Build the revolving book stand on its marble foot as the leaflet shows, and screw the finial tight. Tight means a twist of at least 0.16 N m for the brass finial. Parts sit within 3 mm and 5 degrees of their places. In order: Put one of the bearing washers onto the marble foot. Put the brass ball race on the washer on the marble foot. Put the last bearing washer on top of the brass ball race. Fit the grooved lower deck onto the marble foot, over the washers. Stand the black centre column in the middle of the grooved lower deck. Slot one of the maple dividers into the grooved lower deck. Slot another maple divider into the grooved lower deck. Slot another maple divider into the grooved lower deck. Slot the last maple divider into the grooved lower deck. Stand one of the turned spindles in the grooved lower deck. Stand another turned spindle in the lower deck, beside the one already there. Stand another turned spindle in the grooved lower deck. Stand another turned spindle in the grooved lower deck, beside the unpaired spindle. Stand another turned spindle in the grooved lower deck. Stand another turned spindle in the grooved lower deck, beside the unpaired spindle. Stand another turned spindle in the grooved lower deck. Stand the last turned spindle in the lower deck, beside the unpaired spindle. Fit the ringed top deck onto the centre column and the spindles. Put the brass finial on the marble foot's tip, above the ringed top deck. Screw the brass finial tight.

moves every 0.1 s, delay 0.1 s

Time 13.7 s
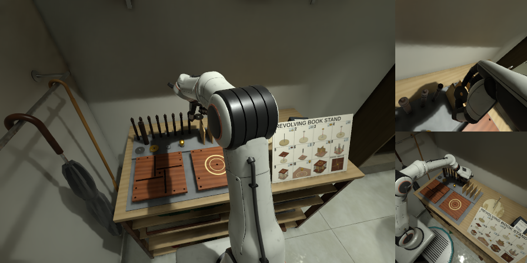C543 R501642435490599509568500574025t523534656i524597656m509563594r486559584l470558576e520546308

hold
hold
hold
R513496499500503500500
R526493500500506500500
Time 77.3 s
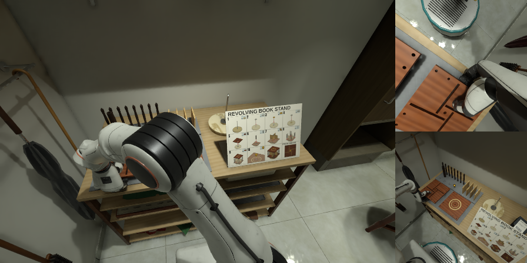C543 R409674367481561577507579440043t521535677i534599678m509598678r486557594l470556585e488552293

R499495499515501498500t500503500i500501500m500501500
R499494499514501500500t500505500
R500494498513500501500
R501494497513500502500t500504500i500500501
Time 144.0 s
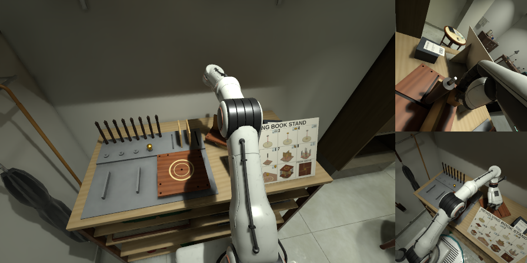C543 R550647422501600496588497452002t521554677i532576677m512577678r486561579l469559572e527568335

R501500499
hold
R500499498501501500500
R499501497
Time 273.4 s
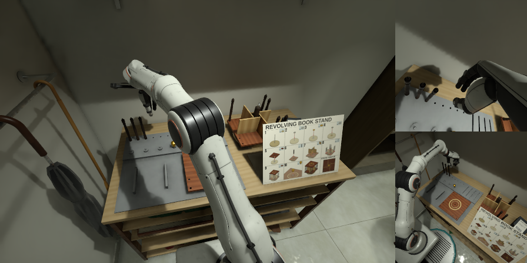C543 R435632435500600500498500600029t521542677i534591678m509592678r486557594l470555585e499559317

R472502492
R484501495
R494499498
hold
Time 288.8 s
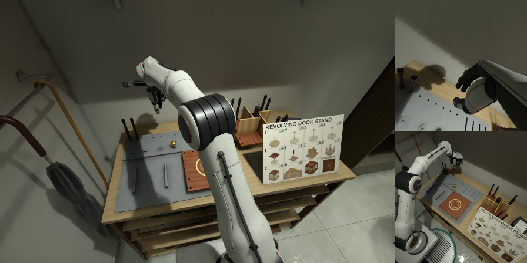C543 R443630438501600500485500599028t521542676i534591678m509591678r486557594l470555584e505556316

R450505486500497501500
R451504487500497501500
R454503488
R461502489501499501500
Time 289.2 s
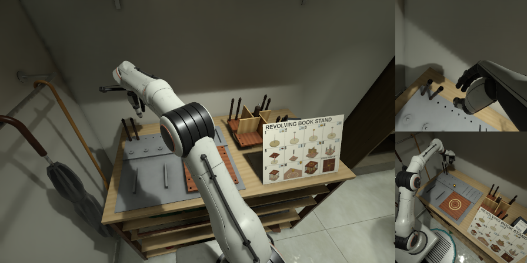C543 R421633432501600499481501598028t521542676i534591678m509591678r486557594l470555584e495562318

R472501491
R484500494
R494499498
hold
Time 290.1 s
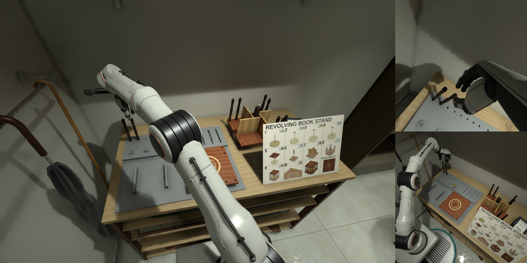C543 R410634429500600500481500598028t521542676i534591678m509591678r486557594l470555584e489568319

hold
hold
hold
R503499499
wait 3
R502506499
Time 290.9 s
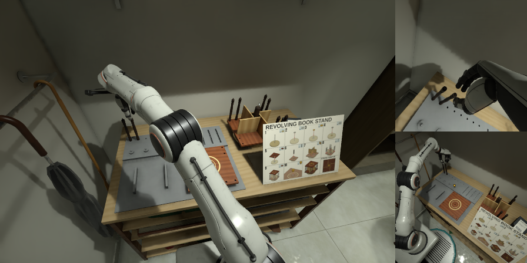C543 R410634429500600500481500598028t521542676i534591678m509591678r486557594l470555584e489568318

R502515498
R501521499
R501522499t500502500i500497500m500497500
R502521499t500505500i500495500m500495500
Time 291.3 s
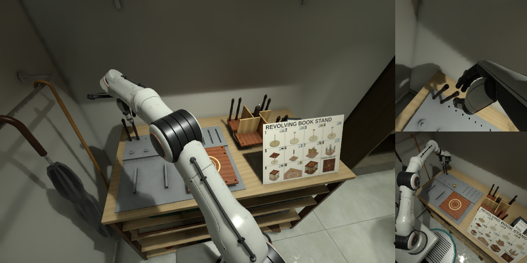C543 R410640429500600500481500598028t521542676i534591678m509591678r486557594l470555584e489568319

R502517499i500495500m500495500
R501509499t500504500i500494500m500495500
Rt500504500i500494500m500495500
Rt500504500i500494500m500495500
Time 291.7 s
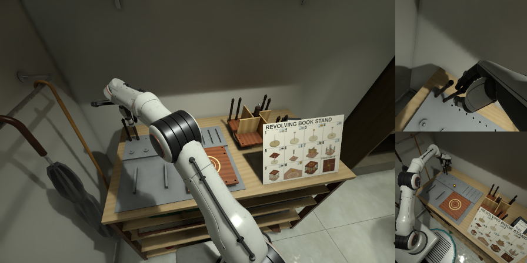C543 R411648429500600500481500598017t522547676i534585678m509585678r486557594l470555584e488569319

Rt500504500i500494500m500495500
Rt500504500i500494500m500495500
Rt500501500i500494500m500495500
Rt500502499i499498499m500499499
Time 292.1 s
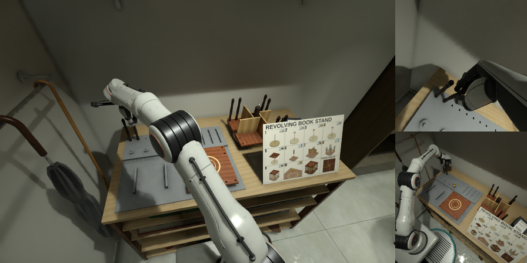C543 R410647429500600500481500598007t522551677i534578679m509579678r486557594l470555584e488569319

Rt500507498i499498498m500499498r500501498l500500498
R501498499t501511497i499497498m500498498r500500496l501500496
R501491499i499496498m500496498r500500496
R502482499t501509497i498495498m500495498r500500496l501501496
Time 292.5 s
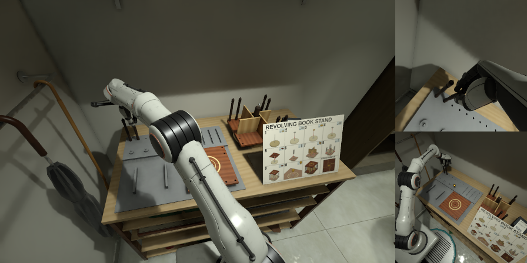C543 R410647429500600500481500598005t521552676i534577678m509579678r486557592l470556582e488569319

R503476499r500500496l501501496
R507476499r500500496
R518477498m499495498r500501496l500501497
R531478497r499501496l500501497
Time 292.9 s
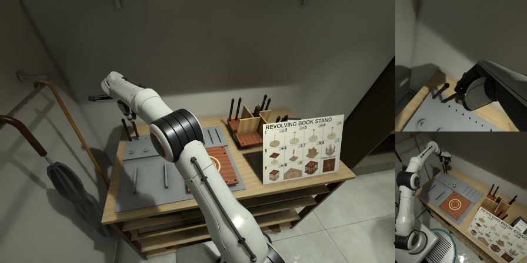C543 R412639429500600500481500598004t522553676i534577678m509579678r486557586l471556578e490567318

R544481496
R552485496r499501497l500501497
R555490494499500500500
R555492494
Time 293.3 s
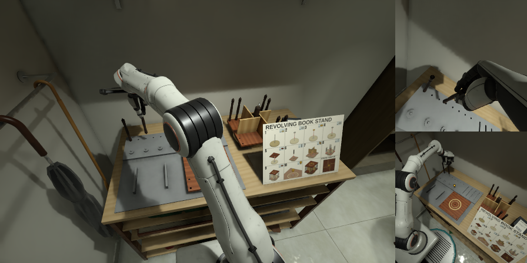C543 R429631428499600501481499598004t522553676i533577678m508579677r486558582l470558574e500555312

R556493493r500502498l500501499
R556494493
R557496493
R557496493r500502499
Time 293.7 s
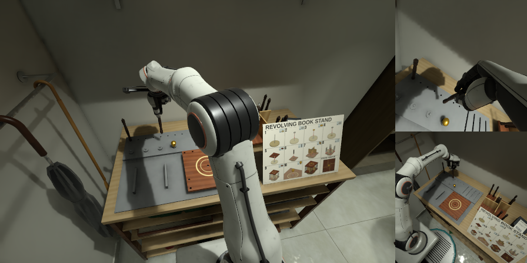C543 R452629425499600501480499598004t522553676i533577678m508579677r486560580l469559572e513546304

R555497493
R556497493
R555497492
R555497492
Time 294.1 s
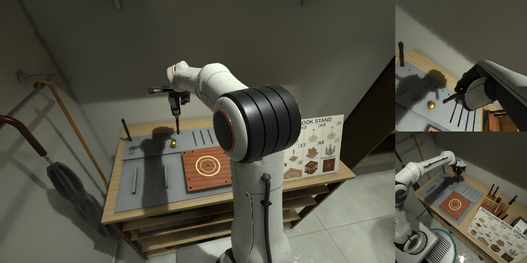C543 R476628423499600501480499598004t522553676i533577678m508579677r486561579l469559572e523540296

R556497492
R557498493
R555498493
R555498493
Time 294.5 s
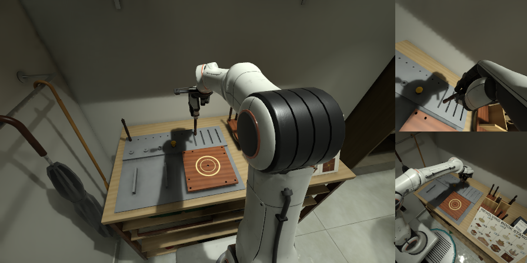C543 R500627420499600501480499598004t522553676i533577678m508579677r486561579l469559572e529537289

R555497492
R556497493
R556497493
R556497494
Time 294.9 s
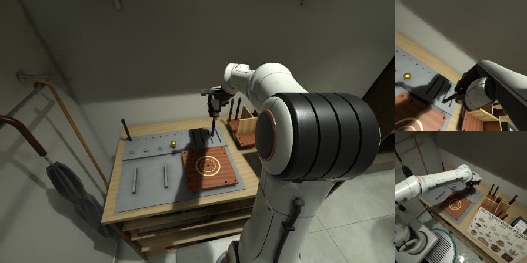C543 R524627417499600501480499598004t522553676i533577678m508579677r486561579l469559572e534536286

R556497494
R555497494
R552497493
R547498493
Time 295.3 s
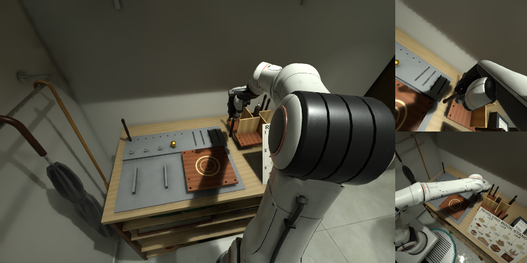C543 R548625415499600501480499598004t522553676i533577678m508579677r486561579l469559572e538536286

R536499494
R525499496
R512499498
hold
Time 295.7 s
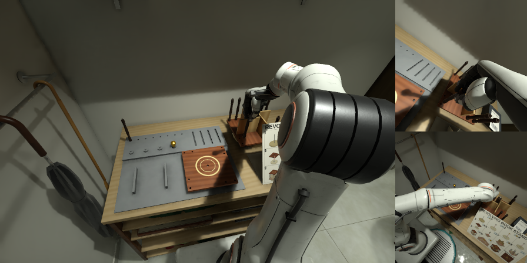C543 R565625413499600501480499598004t522553676i533577678m508579677r486561579l469559572e542537287

hold
R499499499
R500499499500500499500
hold
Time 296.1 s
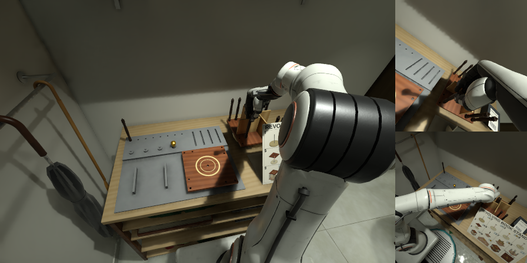C543 R566625413499600500480500598004t522553676i533577678m508579677r486561579l469559572e542537287

hold
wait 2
R499499499t500509498i499495499
R498499499
hold
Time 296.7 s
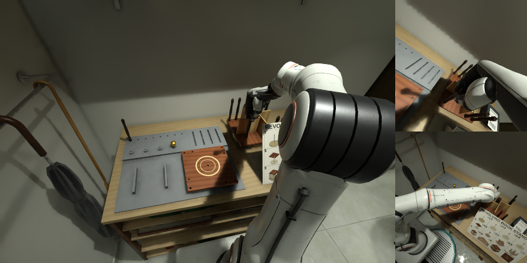C543 R566625413500600500480500598004t522553676i534577678m508579678r486561579l469559572e542537287

hold
hold
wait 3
R496505500
R492511501
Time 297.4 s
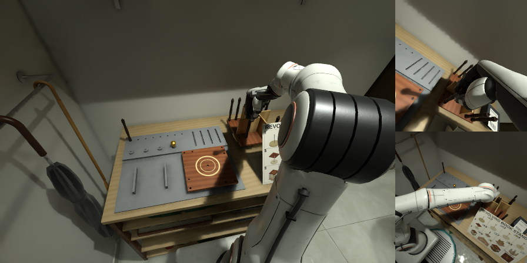C543 R565625413500600500480500598004t521553676i534577678m508579678r486561579l469559572e542537287

R493514501
R498511500
R500507499
hold
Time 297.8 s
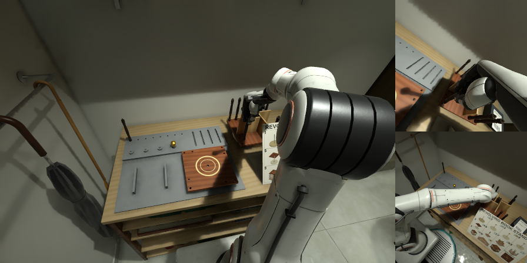C543 R563631413500600500480500598004t521553676i534577678m508579678r486561579l469559572e542537289

hold
hold
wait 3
R499505498
R498510497
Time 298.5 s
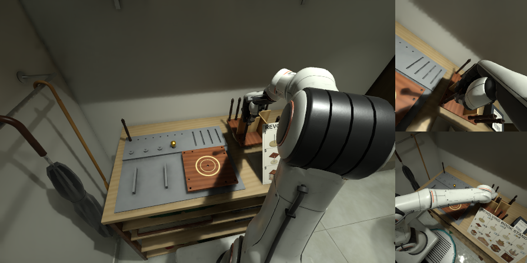C543 R563631413500600500480500598004t521553676i534577678m508579678r486561579l469559572e542537289

R498511498
R500508499
R500506499
R501505498
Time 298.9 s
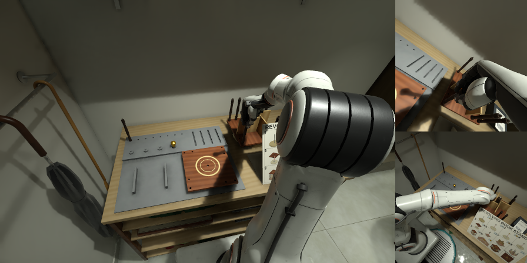C543 R563636413500600500480500598004t521553676i534577678m508579678r486561579l469559572e542538290

R501505498
R502505498
hold
hold
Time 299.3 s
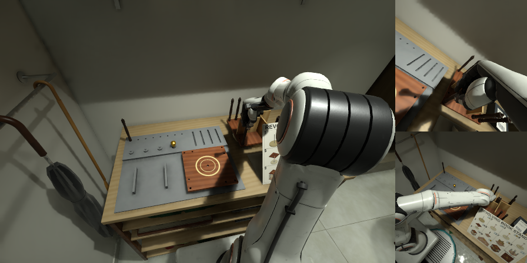C543 R563638413500600500480500598004t521553676i534577678m508579678r486561579l469559572e542538290

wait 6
Rt500504499i500498499m500497499
Rt500501500i500499500m500499500
Rt500499500i500501500m500501500
Rt500498500i499502500m500502500
Rt500498500i499503500m500503500
Rt500498500i500503500m500503500
Rt500494500i500509500m500507500r500498505l501498504
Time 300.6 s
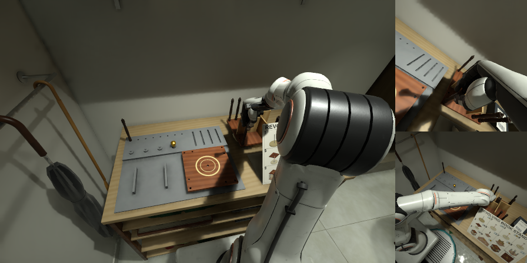C543 R563638413500600500480500598009t521550677i533579678m508581678r486561579l469559572e542538290

Rt500496500m500505500l500498504
Ri500505500r500497509l501497508
Rr500499506l500499505
Rr500500505l500500504
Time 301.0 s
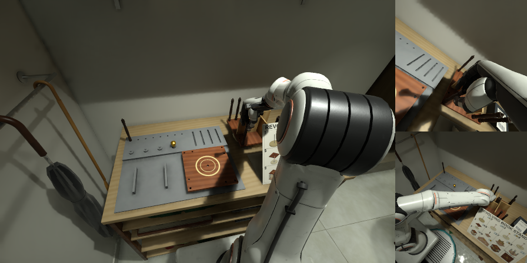C543 R563638413500600500480500598021t521546677i533587678m508587678r486559585l469557577e542538290

Rr500500503l501500502
Rr500500503l501500502
Rr500500503l501500502
Rr500499502l500500502
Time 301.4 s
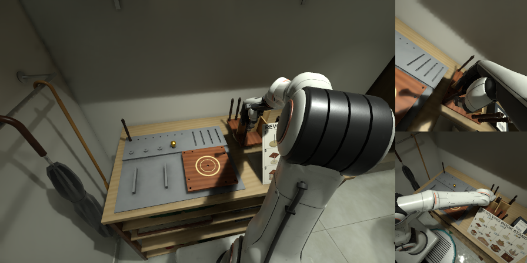C543 R563638413500600500480500598021t521545677i533587678m508587678r486558592l470556582e542538290

R500492499t500496500i500504500m500504500r500499502
R500480499l500499501
R500472499
R500472499
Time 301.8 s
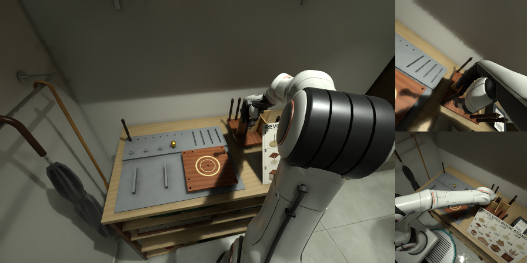C543 R563633412500600500480500598028t521542677i533591678m508591678r486557594l469556584e542538289

R498479499
R495488499499499500500
R484494500499498500500
R470496502500497500500
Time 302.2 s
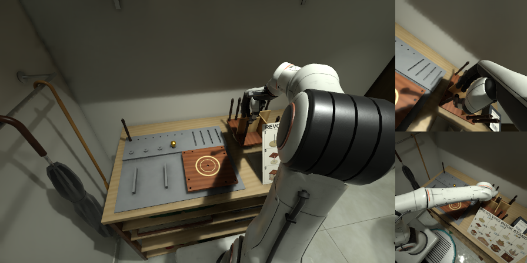C543 R562625412500600500479500598029t521542677i533591678m508591678r486557594l469555584e541537287

R458496502500496500500
R451497503500496500500
R449498504500497500500
R448499504501497501500
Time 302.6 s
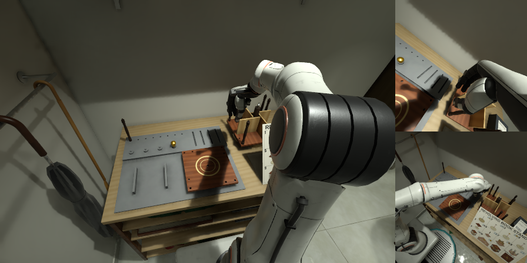C543 R543624414501600499474501597029t521542677i533591678m508591678r486557594l469555584e538536285

R448500504501497501500
R448501505500497501500
R447501506500496501500
R448501505501496501500
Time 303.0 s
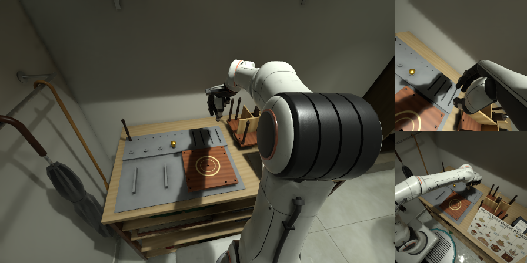C543 R520625416501600499470501595029t521542677i533591678m508591678r486557594l469555584e534536286

R448502505501497501500
R448503505501497501500
R448502506501496501500
R448502505500496501500
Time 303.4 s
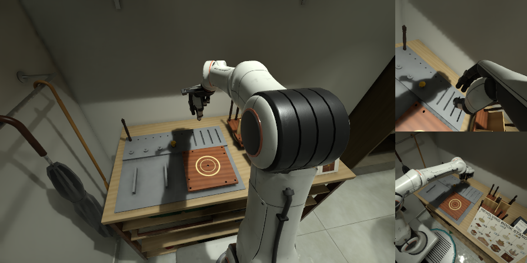C543 R497626419501600500465500594029t521542677i533591678m508591678r486557594l469555584e530538290

R448502505500497501500
R448502505501497501500
R447502505501496501500
R448502504501496501500
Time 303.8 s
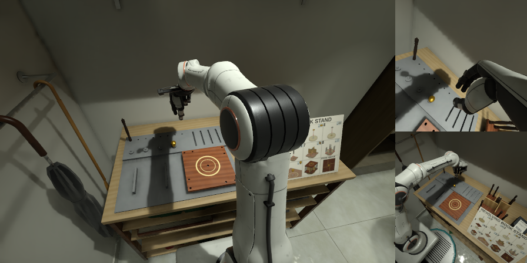C543 R474627421501600500460501592029t521542677i533591678m508591678r486557594l469555584e524540297

R448502504501497501500
R448502504501497502500
R449502504501496502500
R448502504501496501500
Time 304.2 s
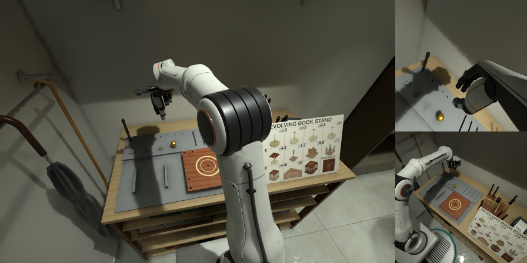C543 R451629423501600499456501590029t521542677i533591678m508591678r486557594l469555584e515545304

R448502504501497501500
R448502503500497501500
R449502503500497501500
R450503503501497501500
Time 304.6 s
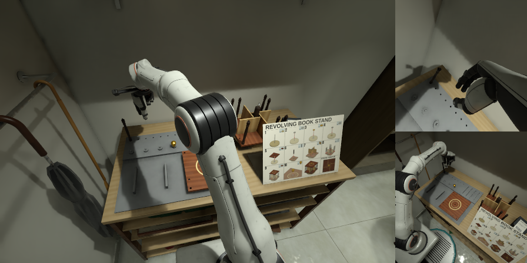C543 R427630425501600499451501587029t521542677i533591678m508591678r486557594l469555584e505553312

R452504502
R455504502501498501500
R462504502
R473504502
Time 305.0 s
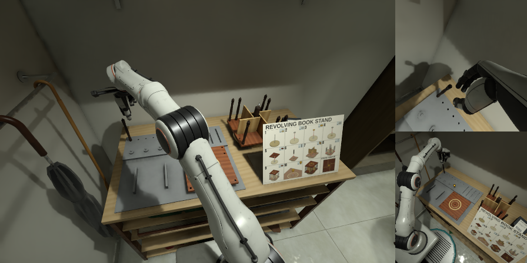C543 R406632426501600499448502585029t521542677i533591678m508591678r486557594l469555584e493565319

R484502501501500502500
hold
hold
R502498500
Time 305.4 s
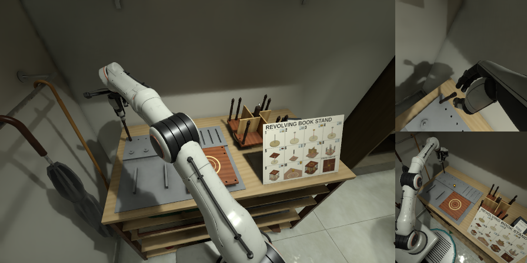C543 R400633427500600500448501586029t521542677i533591678m508591678r486557594l469555584e487572321

hold
hold
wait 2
R503498499
hold
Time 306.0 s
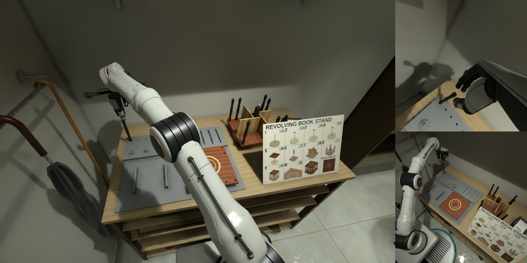C543 R400633427500600500448500585029t521542677i533591678m508591678r486557594l469555584e488572321

hold
hold
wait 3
R499507499
R497515499
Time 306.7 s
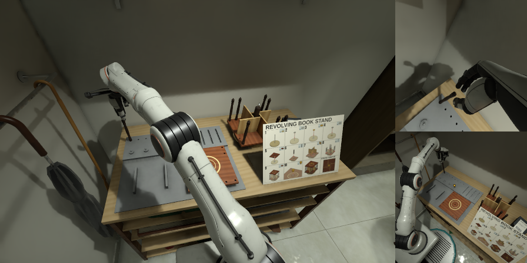C543 R400633427500600500448500586029t521542677i533591678m508591678r486557594l469555584e488571321

R497522499
R499522499t500505500i500496500m500497500
R501521499t500507500i500494500m500495500
R501517499i500493500m500495500
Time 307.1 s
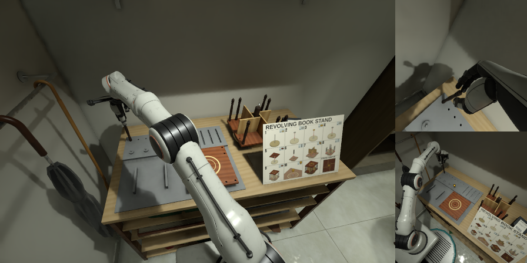C543 R399643427500600500448500586024t521544677i534589679m508589678r486557594l469555584e487573322

R502510499t500506500i500493500m500495500
Rt500505500i500493500m500495500
Rt500505500i500493500m500495500
R501498499t500505500i500493500m500494500
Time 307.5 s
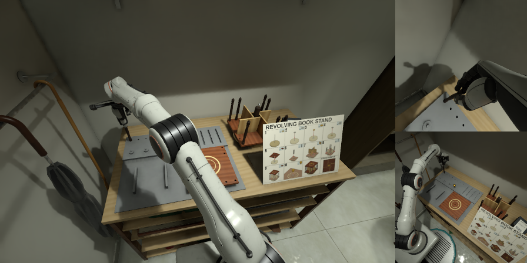C543 R399647427500600500448500586009t521552677i534580679m508583678r486557594l469555584e487573322

Rt500501499i500494499m501498499
Rt501505498i499497498r500500499
Rt501509497i499498498m500497498r500500496l501501497
Rt501511497l501501496
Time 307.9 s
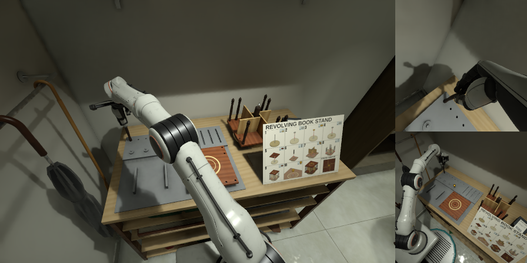C543 R399647427500600500448500586005t521552677i534576678m509581678r486557593l469555584e487573322

R501497499t501507498r500500496
R501490499i499496499r500500496l501501496
R501484499500499500500r500500496
R503483499500497500500r499501496l500501497
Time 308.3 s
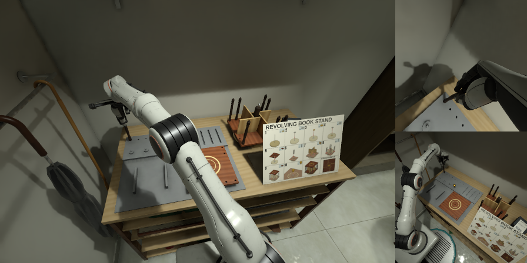C543 R399645427500600500448500585004t521554676i534577678m509581678r486557588l470557579e487573322

R506486499500495500500r499501496l500501497
R520488499500493500500
R535489499500491500500i499497499r500501496l500501497
R547488500500491501500t501508498m500496498l500501497
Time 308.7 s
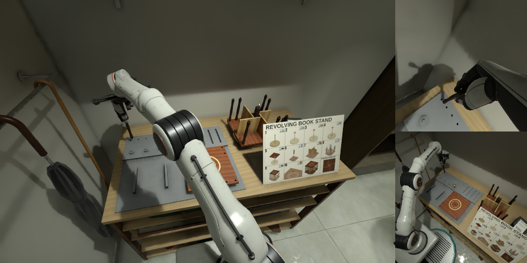C543 R405640427501600500441500580004t521554676i534577678m509581678r486558583l470558575e490570321

R553489499499491501500i499496499m500495498r500502497
R555491498499492500500t501509497i499495498
R555491498499492500500r499502499
R554492498499492500500r499502499
